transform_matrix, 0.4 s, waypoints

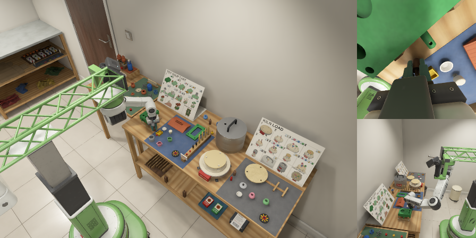R 684 115 829, 0 0 -100, 86 -51 0, 19. Base. Camera -184 -986 2305, 51 49 -71, 66 -75 -4
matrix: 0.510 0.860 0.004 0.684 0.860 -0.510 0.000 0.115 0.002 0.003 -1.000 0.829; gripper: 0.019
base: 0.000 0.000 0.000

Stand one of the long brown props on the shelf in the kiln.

matrix: 0.638 0.770 -0.004 0.688 0.770 -0.638 -0.002 0.095 -0.004 -0.002 -1.000 0.873; gripper: 0.011
